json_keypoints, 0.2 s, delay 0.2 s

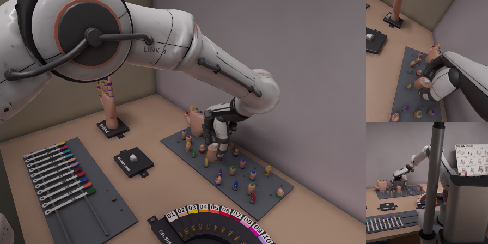R 727 313 58, -1 1 -100, 12 99 1, 50, tips 21 31 177, 33 102 178, 9 103 178, -14 57 94, -30 55 85. Base. Camera 372 -213 548, 34 77 -54, 92 -40 2
{"arm": {"points": [727.4, 312.4, 177.8, 722.6, 278.4, 57.5, 731.0, 348.3, 58.1], "thumb": [21.3, 30.7, 176.7], "index": [33.4, 102.1, 178.4], "middle": [8.6, 102.8, 178.0], "ring": [-14.1, 56.9, 94.0], "little": [-30.1, 55.0, 84.6]}, "base": [0.0, 0.0, 0.000]}

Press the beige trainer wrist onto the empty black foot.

{"arm": {"points": [727.2, 312.2, 175.5, 723.6, 286.3, 55.3, 730.0, 340.1, 55.8], "thumb": [21.3, 37.6, 176.7], "index": [33.4, 91.4, 178.4], "middle": [8.6, 93.9, 178.0], "ring": [-14.2, 57.1, 93.8], "little": [-29.7, 55.0, 84.7]}, "base": [0.0, -0.1, 0.000]}
